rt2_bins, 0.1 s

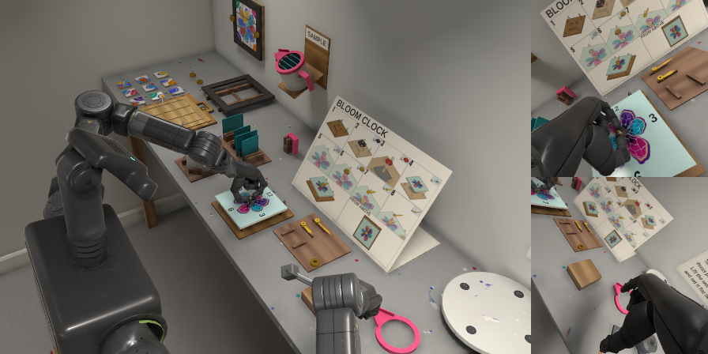R 436 -238 133, 0 0 -100, 91 42 0, 61, tips 15 -5 125, 15 99 125, 6 43 74, -10 41 65, -21 39 59. L 499 263 44, 1 -13 -99, -100 0 -1, 7, tips 18 -31 107, 18 -61 109, 6 -45 63, -10 -43 56, -22 -42 51. Base. Camera -8 -670 979, 40 67 -63, 86 -51 0

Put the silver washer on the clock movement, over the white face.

0 128 128 128 128 128 128 93 128 128 128 128 128 128 128 128 128 128 128 128 128 128 128 128 128 126 128 128 128 255 128 128 128 128 128 128 128 128 128 128 128 128 128 128 128 128 128 128
